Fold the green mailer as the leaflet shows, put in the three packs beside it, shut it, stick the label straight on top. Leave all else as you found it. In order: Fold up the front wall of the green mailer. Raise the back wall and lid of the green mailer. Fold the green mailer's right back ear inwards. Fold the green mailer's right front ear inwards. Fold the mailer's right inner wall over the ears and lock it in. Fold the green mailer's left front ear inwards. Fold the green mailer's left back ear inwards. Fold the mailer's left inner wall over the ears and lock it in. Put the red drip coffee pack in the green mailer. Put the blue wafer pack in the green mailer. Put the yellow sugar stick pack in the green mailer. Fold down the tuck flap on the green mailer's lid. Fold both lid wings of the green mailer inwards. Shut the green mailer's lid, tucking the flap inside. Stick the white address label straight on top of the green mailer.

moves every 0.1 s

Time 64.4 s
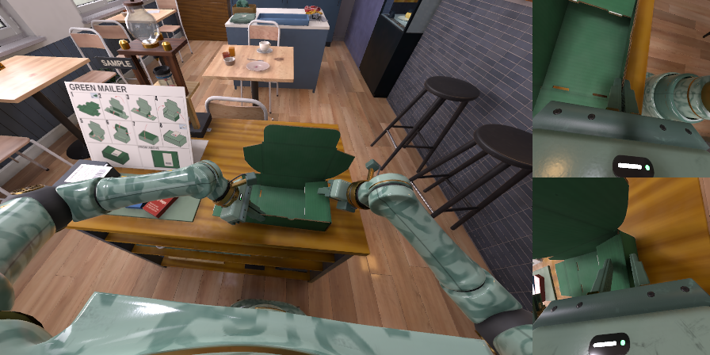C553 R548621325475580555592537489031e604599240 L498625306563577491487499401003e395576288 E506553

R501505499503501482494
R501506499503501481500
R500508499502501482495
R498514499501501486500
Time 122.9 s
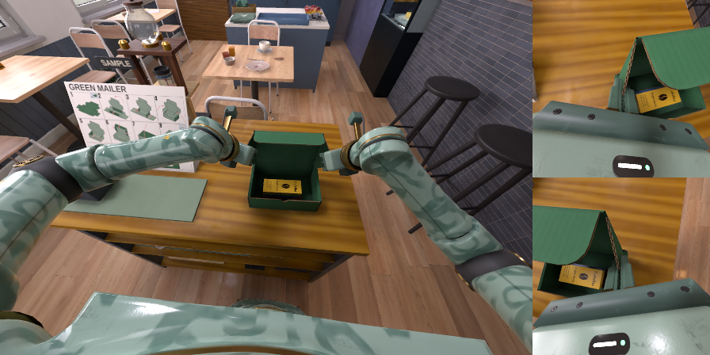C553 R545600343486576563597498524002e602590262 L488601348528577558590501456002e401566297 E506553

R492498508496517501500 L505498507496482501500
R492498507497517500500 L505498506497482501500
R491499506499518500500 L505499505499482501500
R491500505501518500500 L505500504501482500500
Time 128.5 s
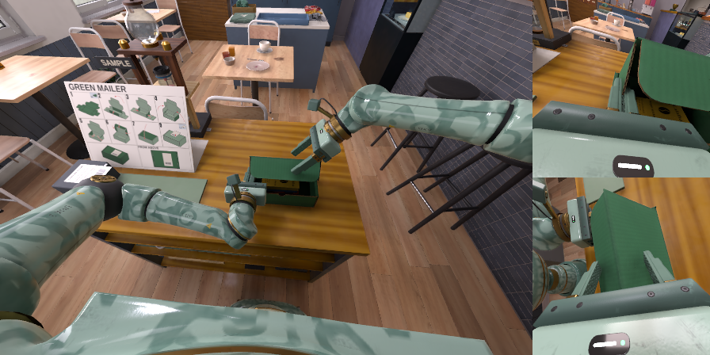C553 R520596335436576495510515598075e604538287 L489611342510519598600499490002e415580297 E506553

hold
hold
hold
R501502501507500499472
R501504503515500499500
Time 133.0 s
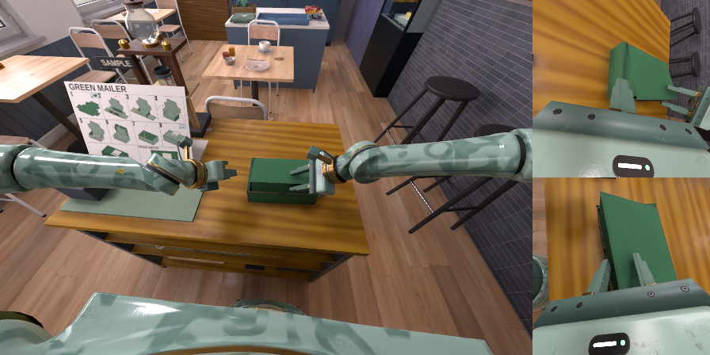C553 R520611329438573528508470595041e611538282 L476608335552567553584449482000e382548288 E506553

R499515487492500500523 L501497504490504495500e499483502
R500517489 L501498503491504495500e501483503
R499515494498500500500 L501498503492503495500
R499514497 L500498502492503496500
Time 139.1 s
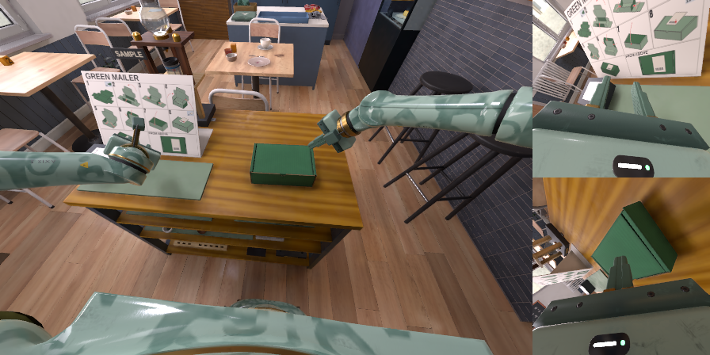C553 R538604362448580531562559449000e601533288 L401595355454540579572569507038e373540277 E506553

R501500510490514504500e492505505 L474518501491494516500
R501500510490514504500e493505504 L475520501490494515500e508510510
R502499510491514505500 L476521500489494514500e508513510
R501500509491513504500 L478520500490494512500
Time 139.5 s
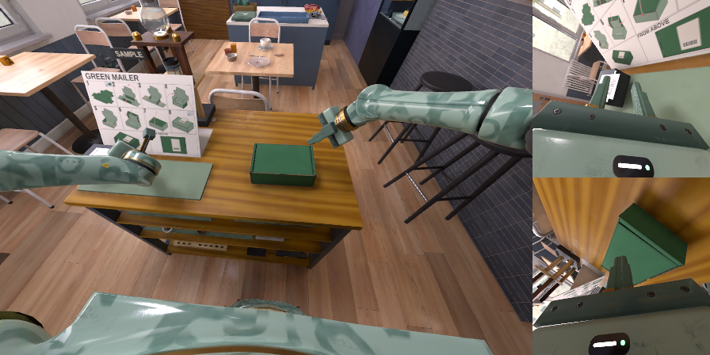C553 R539604367449581529543553427000e598535290 L389604356436537567551586500038e376544281 E506553

R501499508492512503500e494506503 L481517500492495510500
R501499505495508502500 L486512500494496508500
R501500502497504501500 L492506499496498505500
R500500500499502501500 L498502499
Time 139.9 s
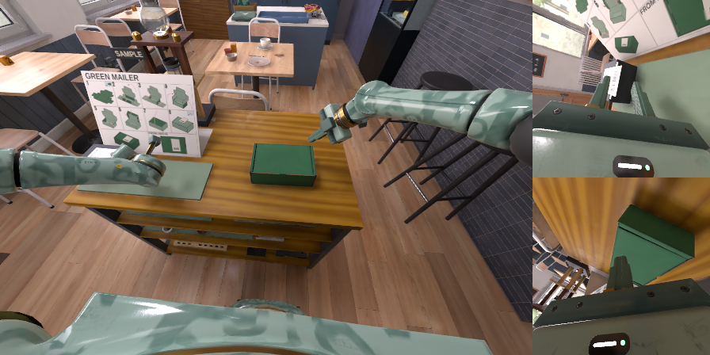C553 R539604369450582528532547418000e596537292 L383610356429535560541591495038e379546285 E506553

hold
L500499500
L500499500
R500499500 L498501500
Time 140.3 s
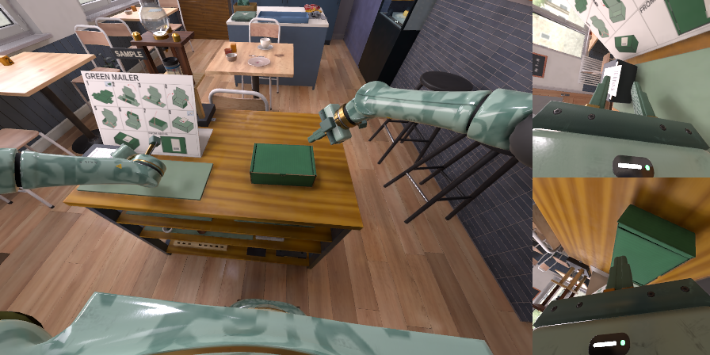C553 R539604369450582528530547417000e596537292 L383610356428535560540591494038e379546285 E506553

L488507501
L479513502
L476512502500499500500e495507492
L478507501
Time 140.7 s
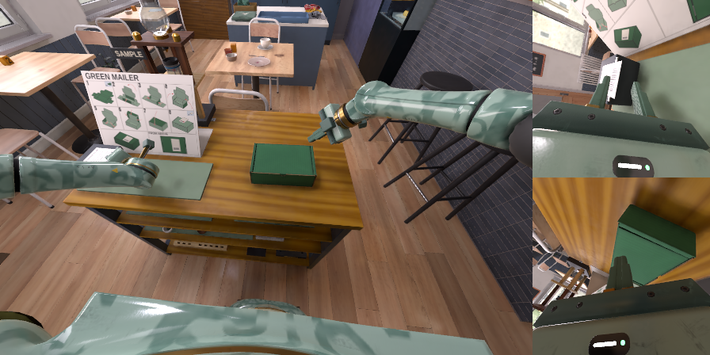C553 R539604369450582528530547417000e596537292 L375615357428535559540591495038e378548283 E506553

L479502501
L482500501
L489497501
L496495500500500500462
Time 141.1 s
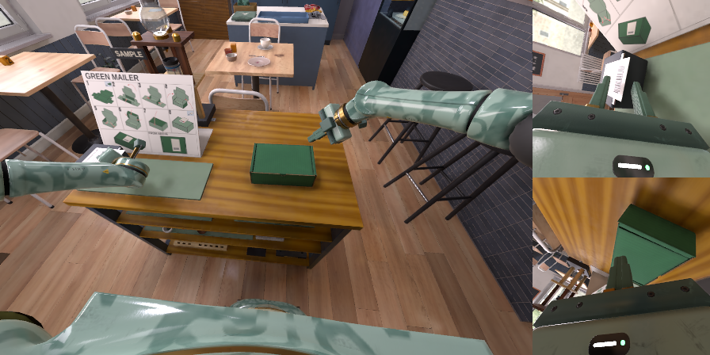C553 R539604369450582528531547417000e596537292 L368615358428535559540591495038e376548280 E506553

L500493500
L501493499
hold
hold
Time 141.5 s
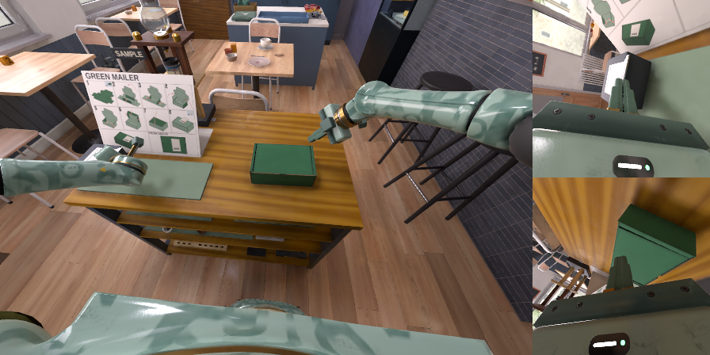C553 R539604369450582528531547417000e596537292 L367613358427535559540592495000e376547279 E506553

hold
hold
hold
L502486499
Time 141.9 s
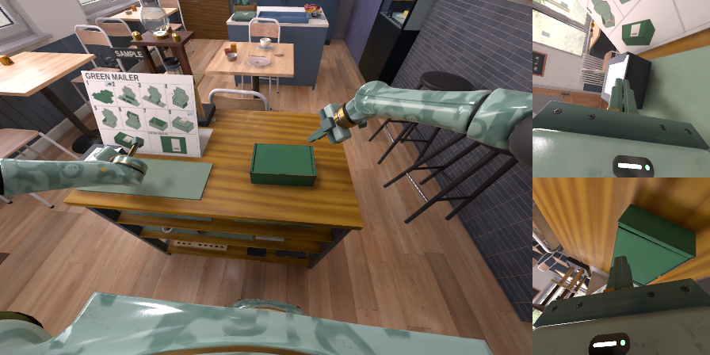C553 R539604369450582528531547417000e596537292 L367612358427535559540592495000e376547279 E506553

L503472499500501499500
L507467499500502499500
L512470499500504500500
L526477500500508499500e496491494
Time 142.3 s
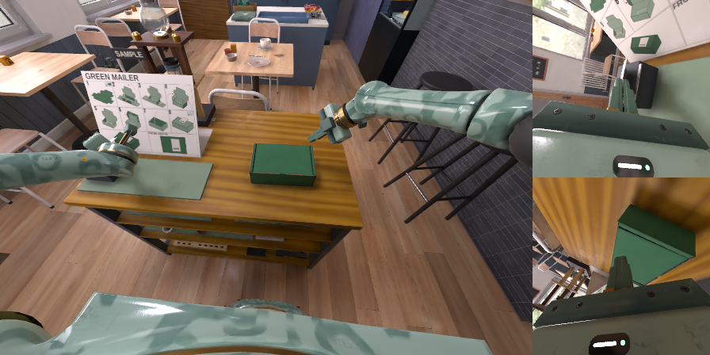C553 R539604369450582528531547417000e596537292 L372599358431536563540591493000e372543274 E506553

L540484501500511499500e500493501
L549488500500514499500e502495504
L555491500500516499500
L557492499500517499500
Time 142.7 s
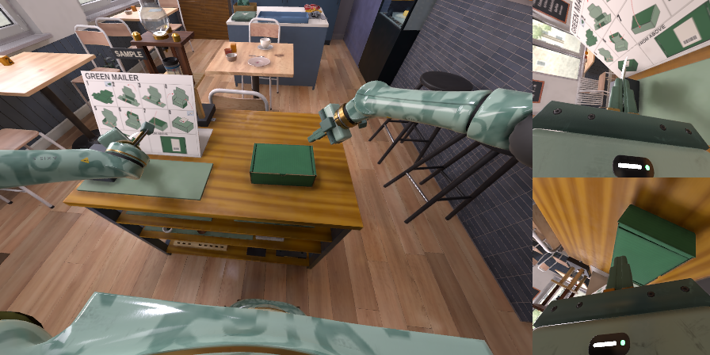C553 R539604369450582528531547417000e596537292 L394595358447537576539590483000e372541275 E506553

L558493499499517498500
L558494499499517498500
L558496499499517499500e512499517
L557497498500517499500e514497519
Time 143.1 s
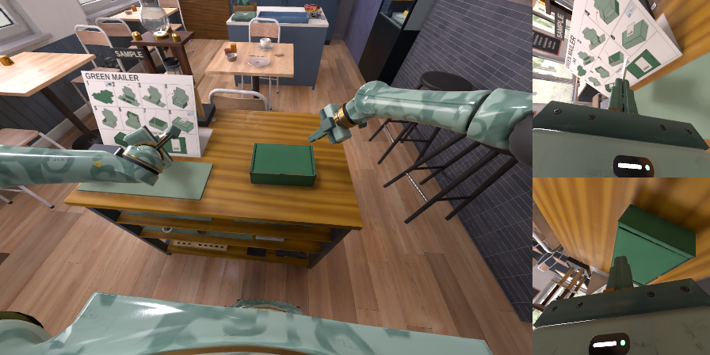C553 R539604369450582528531547417000e596537292 L419592357468539586535589473000e376541281 E506553

L558497498500517498500
L559498498499517498500
L558498498499517499500e519499521
L559498497499517499500e521497522
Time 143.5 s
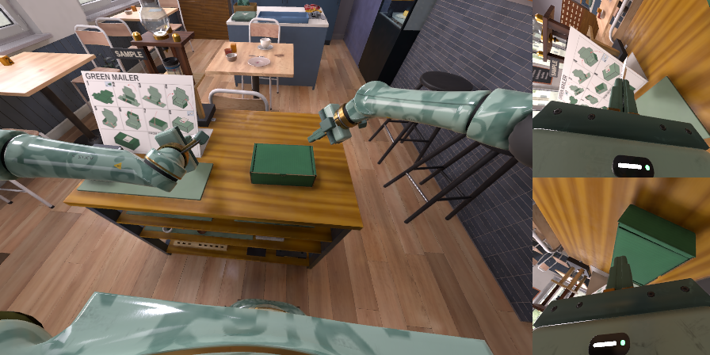C553 R539604369450582528531547417000e596537292 L444592356491540591529588464000e383541290 E506553

L559498497498517499500e521497521
L559499496498517499500e524498521
L558499496499517499500e525497520
L558499496499517499500e526497519
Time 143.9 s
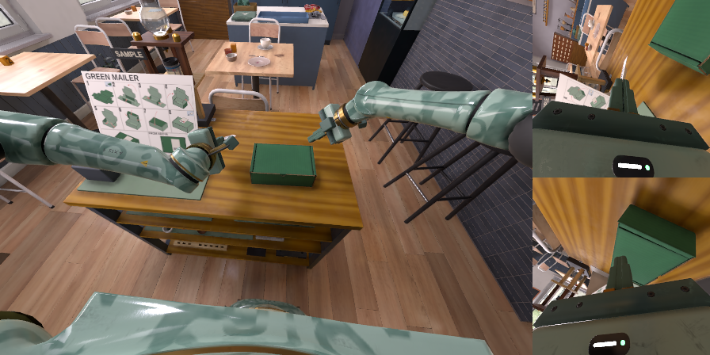C553 R539604369450582528531547417000e596537292 L470592354514543589520587455000e394540299 E506553

L558500496499517499500e527498518
L558502496498517500500e528498517
L558503495498517500500e530497516
L557503495499517499500e532496515
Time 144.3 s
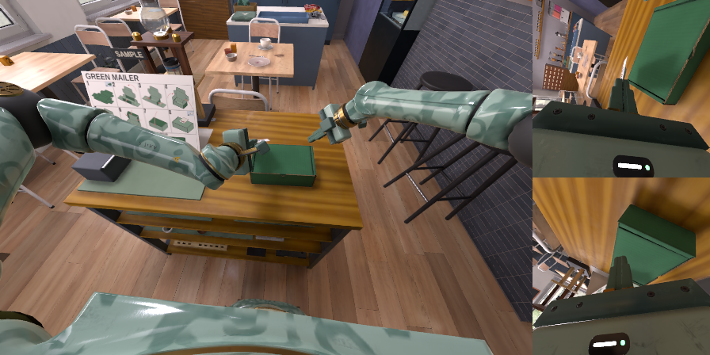C553 R539604369450582528531547417000e596537292 L495593352536545582508586449000e407539307 E506553

L556504495499517499500e532497513
L552505495498516500500e529499510
L545504495498514500500e527498508
L531503497499510500500e519498505
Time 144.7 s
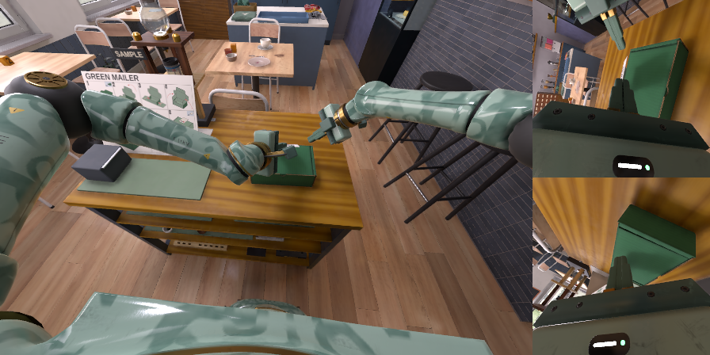C553 R539604369450582528530547417000e596537292 L516595350553546571497585447000e421538311 E506553

L517501499500505500500e511498503
L506500499500502500500e504500501
L501500499e500501500
Le500499500
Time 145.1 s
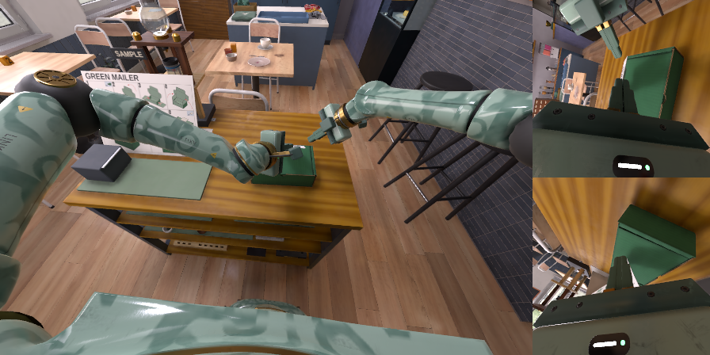C553 R539604369450582528530547417000e596537292 L519595350555546569496585447000e424538312 E506553

hold
hold
R485506502 L500519500
R471513503 L500537500
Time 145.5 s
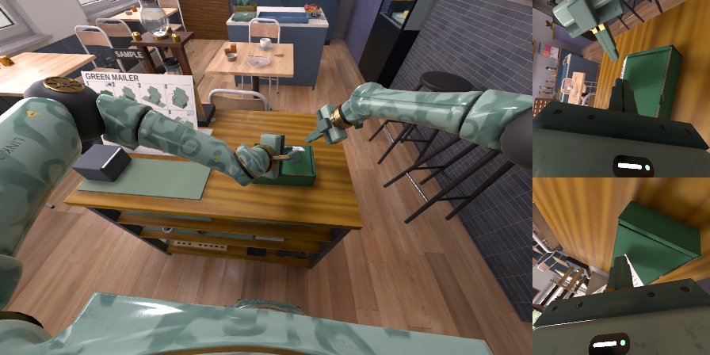C553 R535606370450582528531547417000e594538293 L519600350555546569495585447000e424540312 E506553

R470515504 L499536500
R477513503 L500525499e503519498
R483511500 L501517498e504512499
R486512499 L500513498e503509499
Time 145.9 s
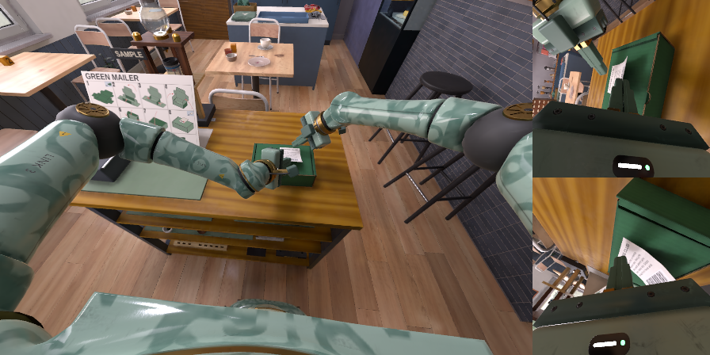C553 R525612371450582528530547417000e586542296 L520611350555546569496585447000e426550312 E506553

R490512500 L499509500e501506499
R495511501 L500504500e501503499
R499511499 L500501499e500501500
R500510499
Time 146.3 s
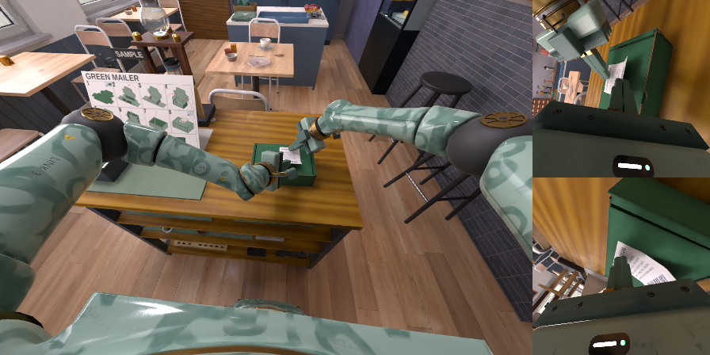C553 R523617371450582528530547417000e583545297 L520613350555546569496585447000e426552311 E506553

R500507499
R500506500500499499500
hold
hold
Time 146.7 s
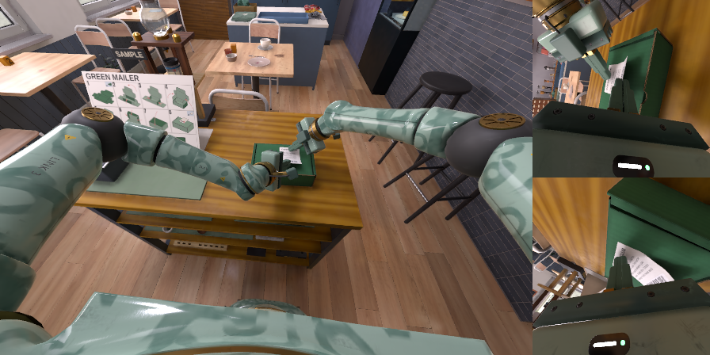C553 R523617372450582528531547418000e583546297 L520613350555546570496585447000e426552312 E506553

L500500499500500500514
hold
hold
L500499501
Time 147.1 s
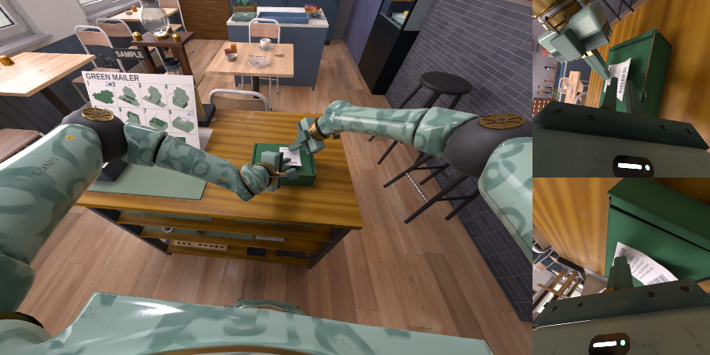C553 R523617372450582528531548418000e583546297 L520613350555546570496585447014e426552312 E506553

hold
hold
hold
hold
L499499499
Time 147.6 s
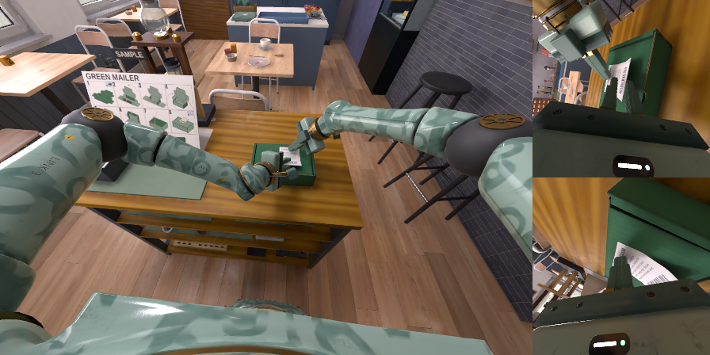C553 R523617372450582528531548418000e583546297 L520613350555546570496585447014e426552312 E506553

L494496494
L490492488
L488490485
R500504499 L486489486
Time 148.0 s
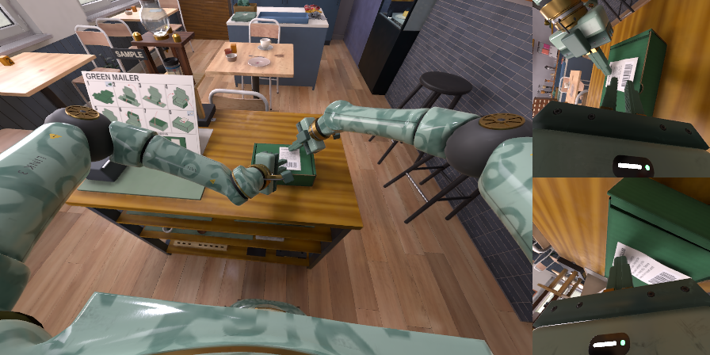C553 R523617372450582528531548418000e583546297 L515609345555546570496585447014e422551311 E506553

R499499498 L476490491e476489495
R498493495 L465490496e467486491
R492492482 L461489498e462486487
R488494472 L462489499e464486485
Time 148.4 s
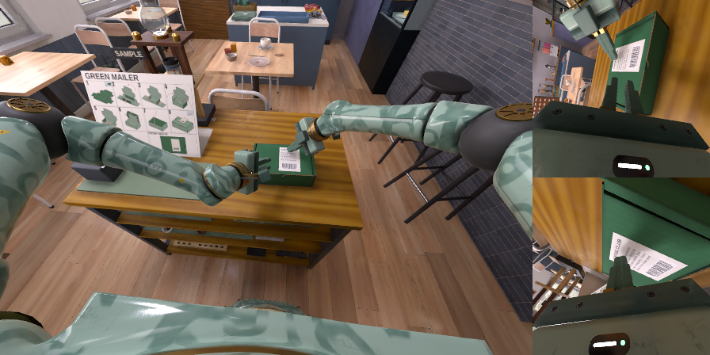C553 R522615368450582528531547418000e585542296 L502605342555546570496585447014e408545307 E506553

R492501477 L469492499
R497505489 L476494500
R500509497 L479495500
R500508499 L480494500
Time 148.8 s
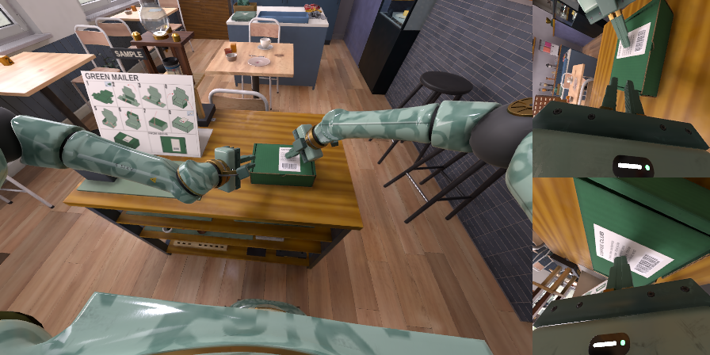C553 R520617362450582528531547418000e587539296 L490602343555546570496585447014e397542301 E506553

R500498498 L480495499
R500492494 L480495499
R499491483e506480498 L481495499
R497495472e507475496 L481495499e481500483
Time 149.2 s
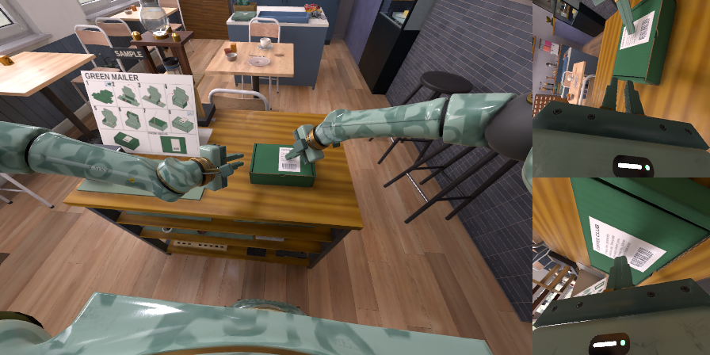C553 R519615357451582528531547418000e588535295 L481600342555546570496585447014e389539295 E506553

R498501477e505486497 L484495499
R499505489e502498499 L488496499500500499500
R501509497e499504501 L490498500
R500508499e498505501 L491498501
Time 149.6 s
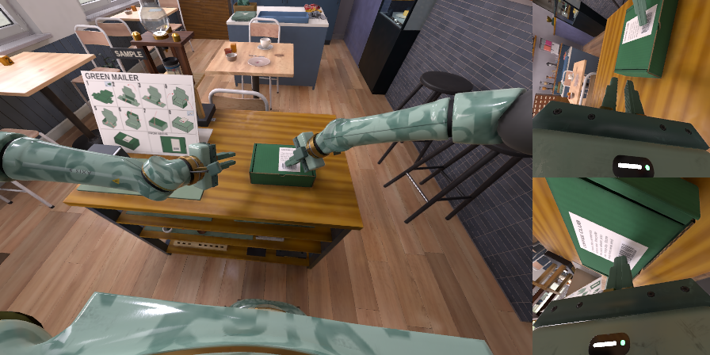C553 R519618352451582528531547417000e589532294 L475598342555546569496585447014e383539289 E506553

R499505499e498504501 L494498499
Re500503500 L498499499
R500503499
hold
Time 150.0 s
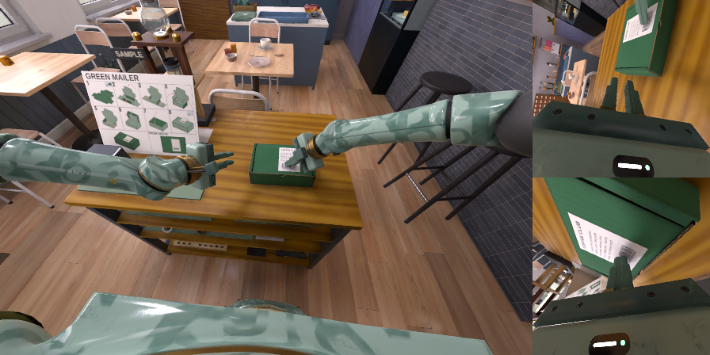C553 R519618353450582529531547418000e589533295 L475598342555546570496585447014e382539289 E506553

hold
R500504500
R500505500
hold
R500505500499500500500
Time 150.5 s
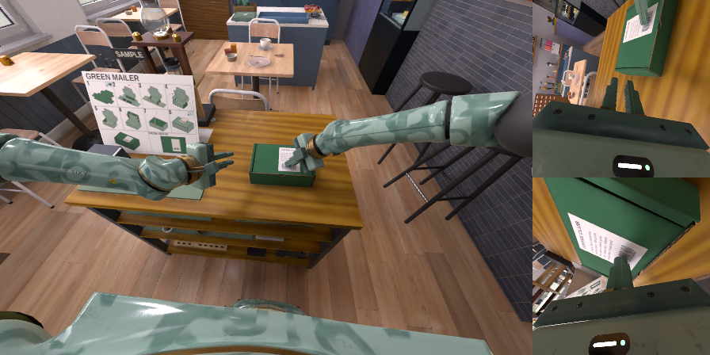C553 R519618353450582528531547418000e589533295 L475598343555546570496585447014e382539289 E506553

hold
hold
R501493499
R504482499
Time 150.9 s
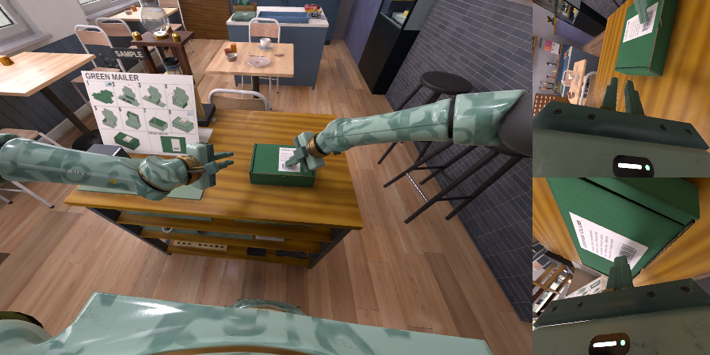C553 R519617352450582528531547417000e590533294 L475598342555546570496585447014e382539289 E506553

R516475497e516482491
R530476493500500500540e527484485 L500499499500500500536
R540477491500500500540e535488479
R543479491500500500540e536491476
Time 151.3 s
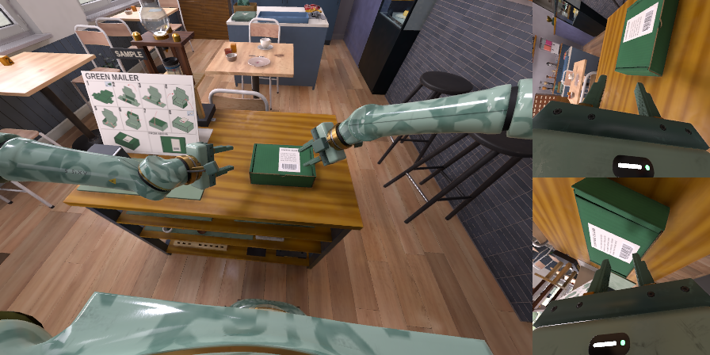C553 R533606350450582528531547417049e600526288 L475598343555546570496585447050e382539288 E506553

R543479490500500500511
R543480490
R540481491e533505471
R535484492
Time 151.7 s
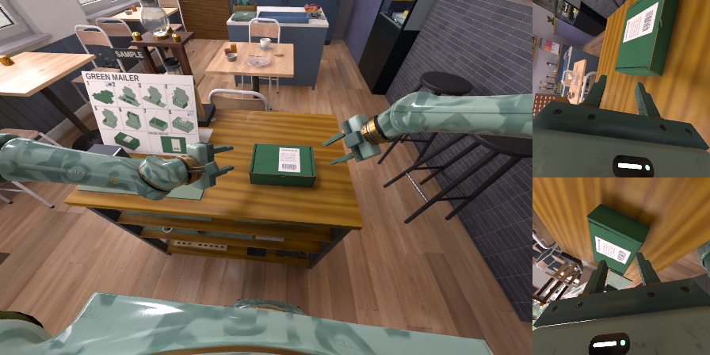C553 R550598346450582529531547418050e615525276 L475598343556546569496585447050e382539289 E506553

R525489495
R513492497
R505497498
R501499499
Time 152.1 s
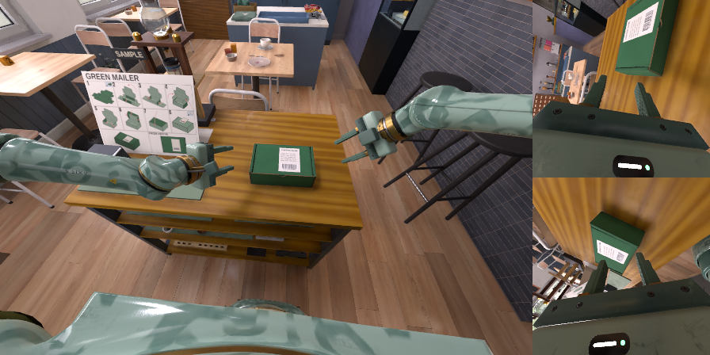C553 R556595344450582528531547418050e620526271 L475598343555546570496585447050e382539289 E506553

hold
hold
hold
hold
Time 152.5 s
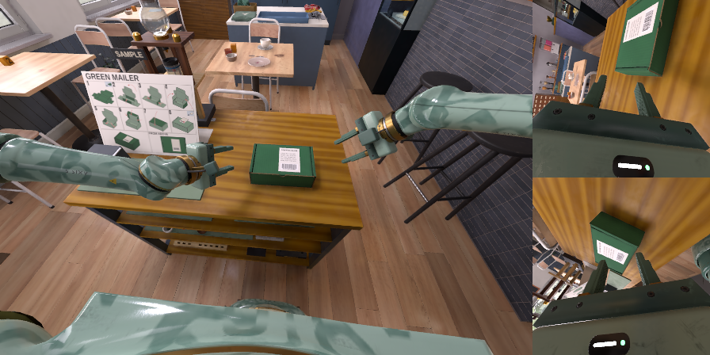C553 R556595344450582528531547417050e620526271 L475598343555546570496585447050e382539289 E506553

hold
hold
hold
hold
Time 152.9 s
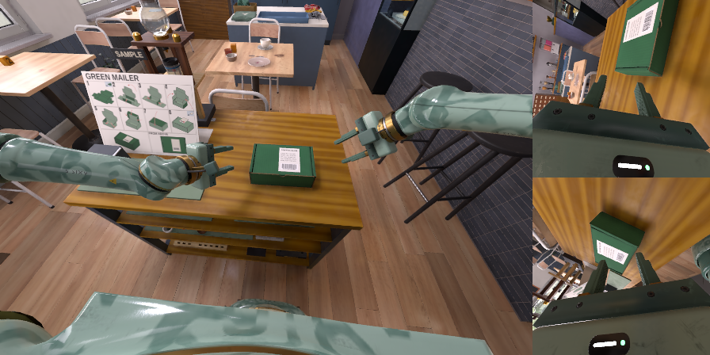C553 R556595344450582528531547417050e620526271 L475598343555546570496585447050e382539289 E506553

done
